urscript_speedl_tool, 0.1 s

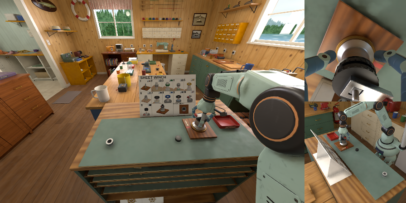R 294 441 442, 0 100 1, -100 0 -6, 72, tips 0 -44 146, 38 22 147, -38 22 146. Base. Head -2 34. Camera 523, 0 57 82, 100 0 0

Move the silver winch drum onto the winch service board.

speedl(in_tool([0.000, 0.000, 0.000, 0.00, 0.00, 0.00]), a=5)
rq_move(138)
set_thumb([0.000, 0.061, 0.000])
set_index([-0.052, -0.032, 0.000])
set_middle([0.053, -0.033, 0.000])
set_base([0.000, 0.000, 0.00])
set_head([0.00, 0.00])
